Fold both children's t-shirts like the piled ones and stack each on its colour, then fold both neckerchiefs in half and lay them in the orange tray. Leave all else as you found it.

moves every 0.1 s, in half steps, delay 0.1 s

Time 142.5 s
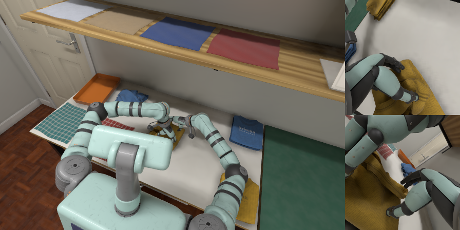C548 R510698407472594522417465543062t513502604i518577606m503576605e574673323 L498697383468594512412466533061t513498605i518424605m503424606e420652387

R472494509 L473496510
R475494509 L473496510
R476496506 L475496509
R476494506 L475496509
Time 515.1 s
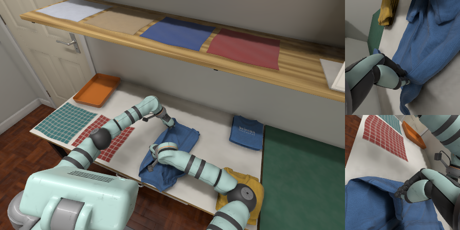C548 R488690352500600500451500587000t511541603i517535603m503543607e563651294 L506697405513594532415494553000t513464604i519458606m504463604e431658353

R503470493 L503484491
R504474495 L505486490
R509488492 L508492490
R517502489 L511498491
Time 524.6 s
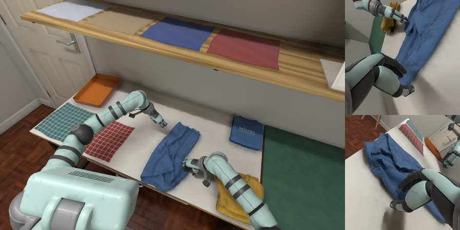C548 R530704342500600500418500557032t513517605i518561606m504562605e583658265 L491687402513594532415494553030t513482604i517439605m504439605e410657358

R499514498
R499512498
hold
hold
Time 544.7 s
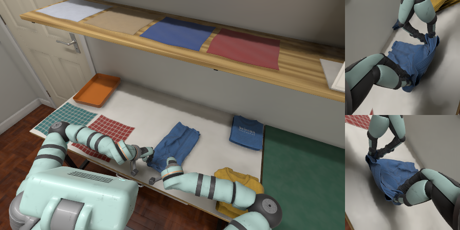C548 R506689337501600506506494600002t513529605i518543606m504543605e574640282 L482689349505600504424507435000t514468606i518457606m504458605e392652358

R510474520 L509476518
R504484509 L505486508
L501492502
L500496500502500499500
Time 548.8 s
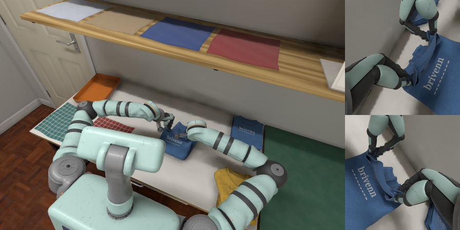C548 R530681379500600502508498600002t513529605i518543606m504543605e587637309 L504681393502600501423502436000t514468605i518457606m504458605e412649385

R522518526487506502500 L525518531492506510500
R522518526488506500500 L525518531492506510500
R520522527488506500500 L521522529493506512500
R516528525488506503500 L519526526495506510500
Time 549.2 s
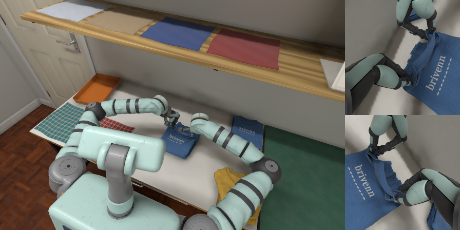C548 R535686386499600492512508599001t512529606i518543606m504543605e585639313 L510686400493600494420491441000t514468605i518457606m504457605e420650385

R516528525488506503500 L519528526494506509500
R518528524488506500500 L519528526492506510500
R517528522488506500500 L519526526493506512500
R516524521489506502500 L517524522495504510500
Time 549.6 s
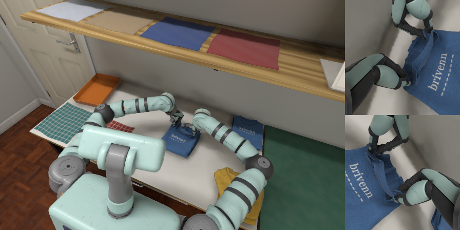C548 R539693392497598481517519597001t512529606i518542606m504543605e582642317 L514693406485598489418481445000t514468605i518457606m504457605e429653384

R509514513494504502500 L510514512
L501502502501502502500
R498496497 L498496497
hold
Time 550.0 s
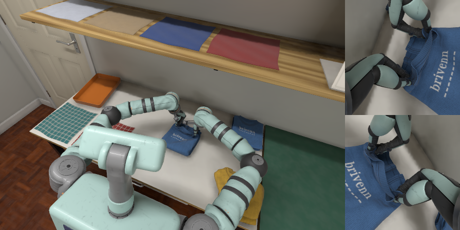C548 R541697395495597476519524595001t512529606i518542606m504543605e579645319 L517697410479597487418475448000t514468605i518456606m504457605e436654383

hold
hold
hold
hold
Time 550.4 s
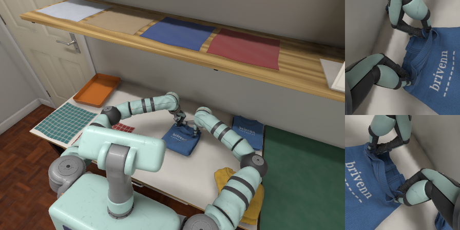C548 R541697395495597476519524595001t512529606i518542606m504543605e579645319 L517697410479597487418475448000t514468605i518456606m504457605e436654383

hold
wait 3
R498484497 L497484495
R496470493 L496470493
R495464492 L495464492
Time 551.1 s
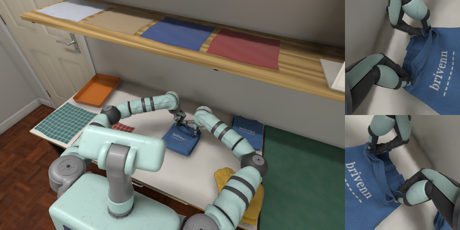C548 R541695395495597477519524595001t512529606i518542606m504543605e579644319 L517695410479597487418475448000t514468605i518456606m504457605e435653383

R495464492 L495464492
R495466492 L495466492
R496466493 L495466492
R496464493 L496464493
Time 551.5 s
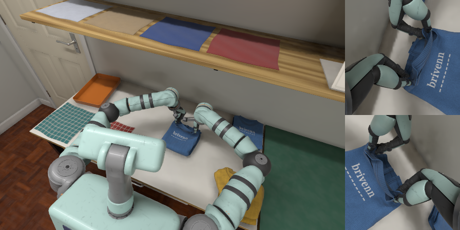C548 R540688393495597477519524595001t512529606i518542606m504543605e580640319 L516688408479597487418476448000t514468605i518456606m504457605e434649384

R497464492 L496464493
R496462491 L495464492
R495464492 L496462493
R496464493 L496462493
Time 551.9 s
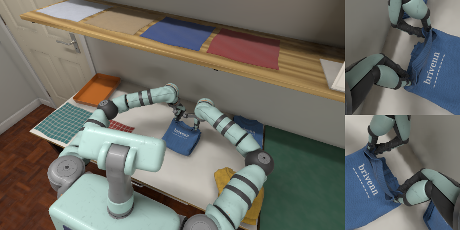C548 R539680392495597477519524595001t512529606i518542606m504543605e580636318 L515680407479597487418476448000t514468605i518456606m504457605e434645384

R497468495 L497468495
R502488503 L501488502
R508510512 L508512512
R510522515 L509522518
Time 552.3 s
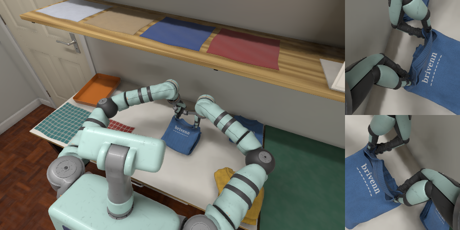C548 R540676392495597477519524595001t512529606i518542606m504543605e579633318 L515676407479597487418476448000t514468605i518456606m504457605e434642384

R509522518 L509522518
R508522516 L510522515
R509522513t507544473 L507522514
R508522512 L507522510
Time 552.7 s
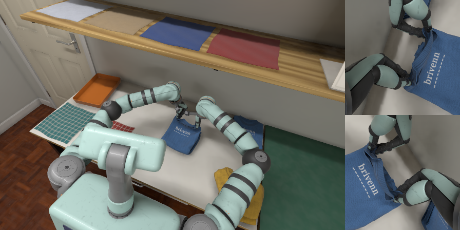C548 R542682396495597476519524595001t512529606i518542606m504543605e578637320 L518682412479597487418475448000t514468605i518456606m504457605e438645383

R507526510 L505524508
R507526510 L505526508
R507526510 L505526511
R504526509 L505528511
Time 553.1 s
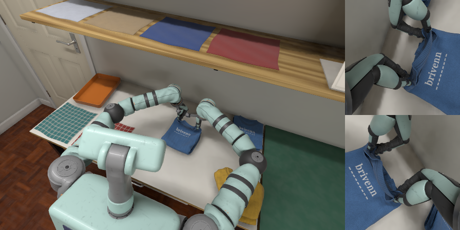C548 R544689399495597476519524595001t512529606i518542606m504543605e577641321 L520688414479597487418475448000t514468605i518456606m504457605e440649382

R504526509 L505528508
R504528507 L503526505
R502526503 L502524503
R501526502 L501526504
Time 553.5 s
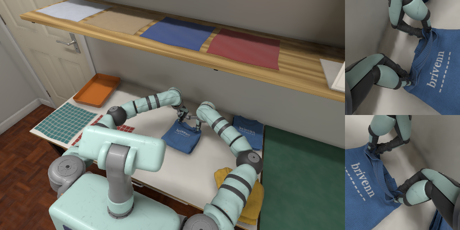C548 R545696402495597476519524595001t512529606i518542606m504543605e576646322 L521696417479597487418475448000t514468605i518456606m504457605e443653381

R504524502 L499524503
R501514502 L500514500
hold
L498496497
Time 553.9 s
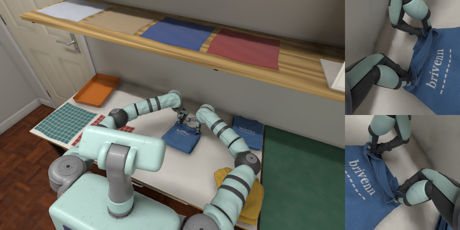C548 R546700403495597476519524595001t512529606i518542606m504543605e576648323 L522700418479597487418475448000t514468605i518456606m504457605e444655381

hold
hold
hold
R498502497 L498502497
R497508495 L497508495
